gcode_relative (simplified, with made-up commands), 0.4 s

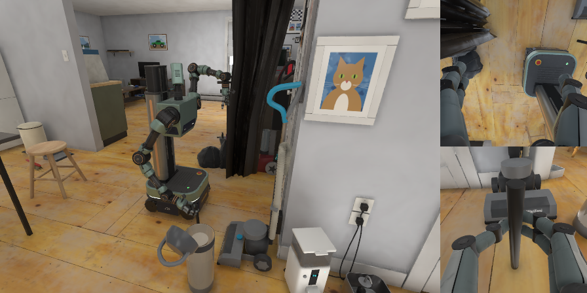R 294 -321 221, 94 1 -35, 1 -100 0, 11, tips 0 -13 143, 12 15 146, -12 16 146. L 313 327 822, 0 0 -100, 0 -100 0, 126, tips 0 75 145, 12 -74 147, -12 -74 147. Camera 769 -1419 1195, -25 89 -38, 96 28 1

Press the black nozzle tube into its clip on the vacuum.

T1 G91 G1 X11.3 Y-1.6 Z38.6 A-0.5 B-0.2 C-1.5 S0.0
